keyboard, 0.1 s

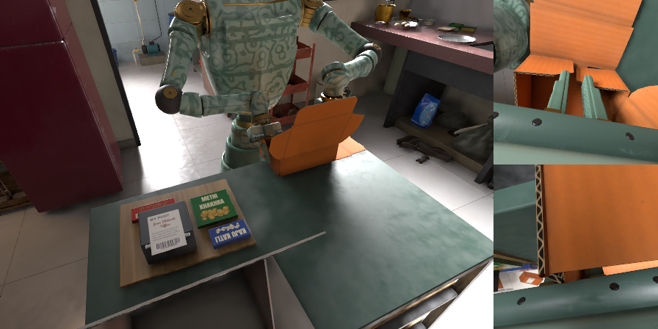R 74 556 743, 22 72 -66, 93 4 37, 18. L 276 523 848, 1 100 -2, 36 -3 -93, 19. Base. Camera 1412, -1 61 79, 100 2 0

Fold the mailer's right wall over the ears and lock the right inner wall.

R> x1
